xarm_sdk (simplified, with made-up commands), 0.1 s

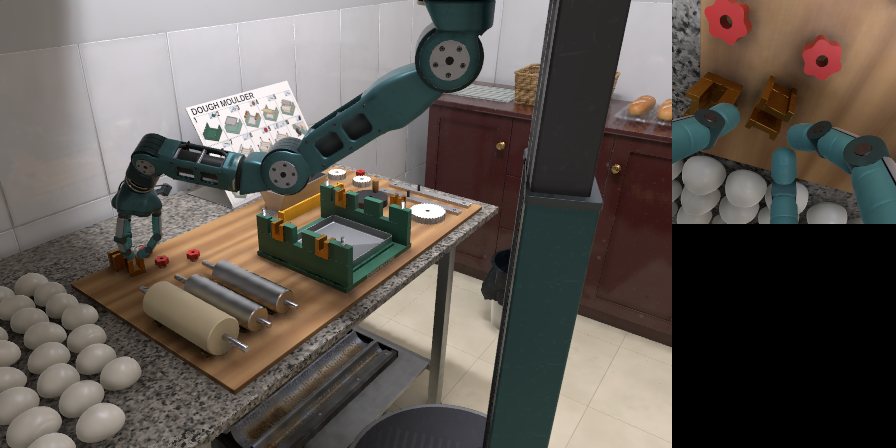R 702 79 73, 13 16 -98, -81 59 -1, 29, tips 0 -44 153, 10 6 152, -10 6 152. Base. Camera -14 946 644, 26 -86 -44, -96 -29 -1
arm.set_servo_cartesian([701.5, 78.6, 72.7, -179.3, 12.1, -125.9])
arm.set_gripper_position(165)
arm.move_thumb(0.0, -44.1, 152.6)
arm.move_index(10.2, 5.9, 152.4)
arm.move_middle(-10.5, 6.0, 152.4)
base.move(0.0, 0.0, 0.0)

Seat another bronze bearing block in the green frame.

arm.set_servo_cartesian([700.4, 79.6, 54.5, -179.0, 11.8, -125.8])
arm.set_gripper_position(169)
arm.move_thumb(0.0, -44.3, 152.6)
arm.move_index(10.4, 5.9, 152.9)
arm.move_middle(-10.5, 6.0, 152.9)
